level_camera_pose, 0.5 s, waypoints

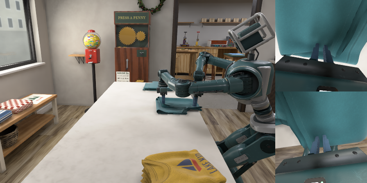R 399 478 1352, -6 100 -5, 7 5 100, 12. L 184 474 1373, 4 100 -6, -7 -5 -100, 15. Base. Camera 1296, 0 27 96, 100 0 0
R600620588494600495507505600012 L546618593504600494493495400015 B500500500

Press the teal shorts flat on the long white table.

R599620585494600495507505600041 L546619590504600494493495400041
